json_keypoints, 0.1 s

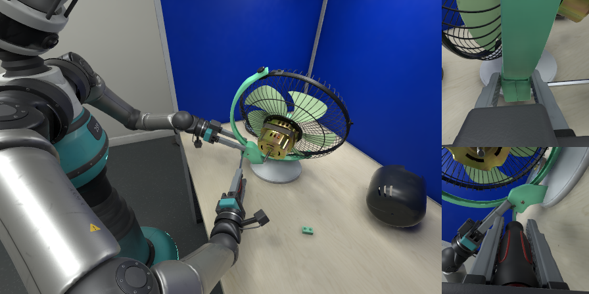R 433 -106 76, 53 85 0, 28 -18 -94, 30. L 497 39 90, 84 -42 -35, -45 -89 -1, 38. Camera 256 -515 507, 22 78 -58, 95 -30 -3
{"right": {"points": [369.5, -207.6, 76.2, 425.8, -101.2, 99.1, 439.8, -110.1, 52.3]}, "left": {"points": [396.5, 89.6, 132.1, 483.6, 12.9, 89.8, 510.1, 64.8, 90.3]}}

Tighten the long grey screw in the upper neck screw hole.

{"right": {"points": [373.4, -196.8, 78.5, 434.9, -93.6, 87.1, 440.2, -97.1, 68.2]}, "left": {"points": [391.2, 82.4, 131.6, 480.4, 10.0, 90.1, 501.7, 50.7, 90.1]}}
